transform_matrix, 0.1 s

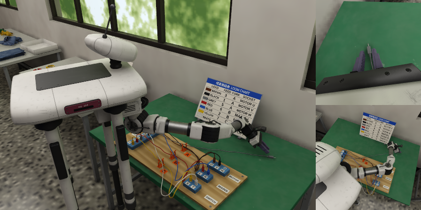R 949 -190 54, 52 -48 -71, -69 -73 -1, 21. Base. Camera -97 -1136 1080, 33 82 -48, 92 -40 -5
matrix: 0.507 -0.689 0.518 0.949 -0.490 -0.725 -0.484 -0.190 0.709 -0.009 -0.705 0.054; gripper: 0.021
base: 0.000 0.000 0.000

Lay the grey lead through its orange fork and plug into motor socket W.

matrix: 0.507 -0.688 0.520 0.962 -0.489 -0.726 -0.484 -0.203 0.710 -0.009 -0.704 0.033
